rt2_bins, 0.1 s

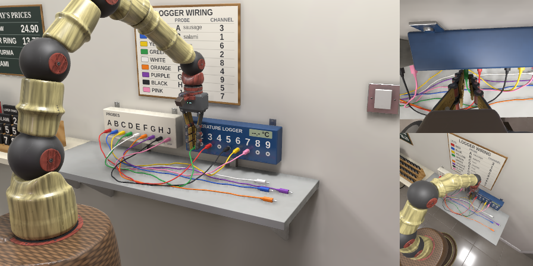R 611 -102 95, 2 1 -100, -1 -100 -1, 11. Base. Camera -637 -837 549, 83 48 -28, 49 -87 -3

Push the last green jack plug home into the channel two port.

0 130 129 129 128 128 128 255 128 128 128
